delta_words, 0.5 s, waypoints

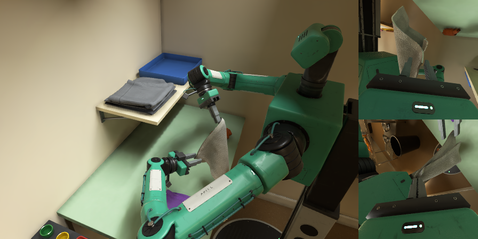R 171 556 816, 40 70 -59, -33 71 62, 2. L 89 737 770, 83 21 52, -53 0 85, 33. Base. Camera 953, 1 56 83, 100 -2 0

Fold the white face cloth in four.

R right 0 tipaway 0 close 2 L right 1 close 23 B500499500
